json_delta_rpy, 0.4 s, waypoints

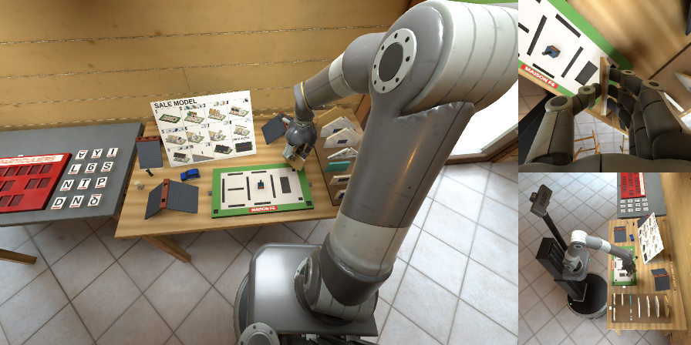R 534 26 157, 3 0 -100, 70 -71 2, 4, tips 0 -15 175, 30 12 177, 0 12 178, -30 12 177. Base. Head 1 57. Camera 10 159 811, 55 1 -83, 2 -100 0

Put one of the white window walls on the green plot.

{"arm": {"position": {"x": 7.2, "y": 106.6, "z": -21.4}, "rotation": {"roll": -1.7, "pitch": -1.3, "yaw": 38.7}, "grip": 0.00, "thumb": {"thumb_x": 0.0, "thumb_y": 25.4, "thumb_z": -13.4}, "index": {"index_x": 0.0, "index_y": -13.6, "index_z": -5.8}, "middle": {"middle_x": 0.0, "middle_y": -14.8, "middle_z": -6.7}, "ring": {"ring_x": 0.0, "ring_y": -13.6, "ring_z": -5.8}}}
